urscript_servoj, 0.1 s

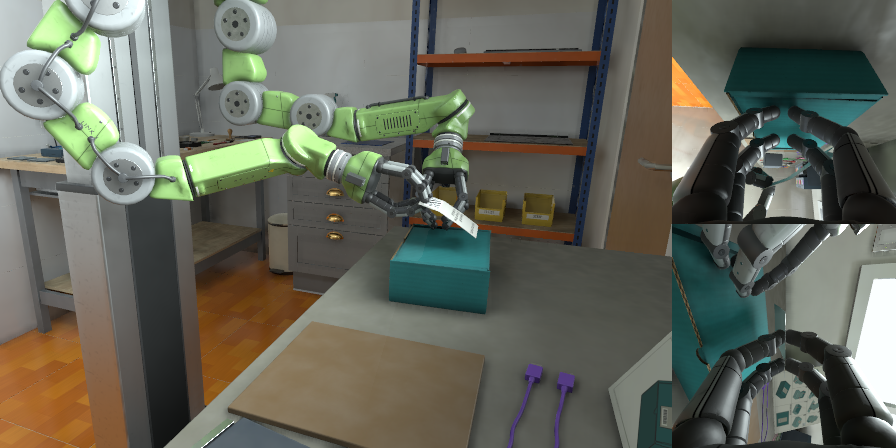R joints -43 -37 60 79 -37 -56 70, 541 28 1003, 95 7 -31, 31 3 95, 0, tips 18 -4 146, 18 7 146, -18 6 146, -18 -5 146. L joints 8 -2 72 30 79 -123 -135, 560 115 946, 6 -59 -81, 100 8 1, 7, tips 19 11 146, 18 -12 147, -18 -12 146, -18 12 146. Torso joints 742. Base. Camera 714 -809 1189, -36 89 -27, 93 38 1
servoj([-0.7499, -0.6449, 1.0475, 1.3751, -0.6544, -0.9857, 1.2151]) # right
rq_move(255) # right
set_thumb([0.018, -0.004, 0.146]) # right
set_index([0.018, 0.007, 0.146]) # right
set_middle([-0.018, 0.006, 0.146]) # right
set_ring([-0.018, -0.005, 0.146]) # right
servoj([0.1374, -0.0417, 1.2539, 0.5246, 1.3823, -2.1438, -2.3484]) # left
rq_move(240) # left
set_thumb([0.019, 0.011, 0.146]) # left
set_index([0.018, -0.012, 0.147]) # left
set_middle([-0.018, -0.012, 0.146]) # left
set_ring([-0.018, 0.012, 0.146]) # left
set_torso([0.742])
set_base([0.000, 0.000, 0.0000])

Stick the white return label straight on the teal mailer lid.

servoj([-0.7453, -0.6454, 1.0499, 1.3741, -0.6478, -0.9791, 1.2058]) # right
set_thumb([0.018, 0.008, 0.140]) # right
set_index([0.018, -0.009, 0.138]) # right
set_middle([-0.018, -0.007, 0.140]) # right
set_ring([-0.018, 0.007, 0.140]) # right
servoj([0.1346, -0.0335, 1.2376, 0.5171, 1.3764, -2.1388, -2.3535]) # left
rq_move(224) # left
set_thumb([0.020, 0.019, 0.149]) # left
set_index([0.018, -0.013, 0.147]) # left
set_base([0.000, 0.000, -0.0001])
